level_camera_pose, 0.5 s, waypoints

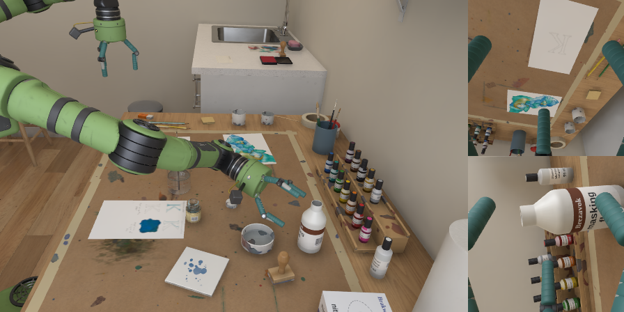R 165 511 666, 80 24 -54, -48 81 -35, 95. L -335 329 1044, 0 100 0, -75 0 67, 102. Camera 622, 2 50 87, 100 -4 0
R541628417580524446452581465095 L416582511500600500425500567102

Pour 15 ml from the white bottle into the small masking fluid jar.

R552639409580524446452580465095
